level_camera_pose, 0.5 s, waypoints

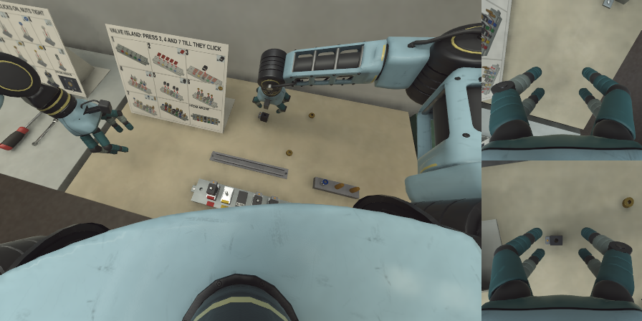R 114 468 434, 17 91 38, 93 -1 -37, 55, tips 19 -36 131, 19 36 131, -19 36 131, -19 -36 131. L -350 405 245, 21 98 2, 7 0 -100, 58, tips 19 37 131, 19 -37 131, -19 -36 131, -19 37 131. Base. Camera 570, 0 92 39, 100 0 0
R528617359517591538593499463055t500500500i500500500m500500500r500500500 L413601311521598502507500400058t500500500i500500500m500500500r500500500 B500500500

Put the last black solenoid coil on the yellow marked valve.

R526635364516590540593500463055
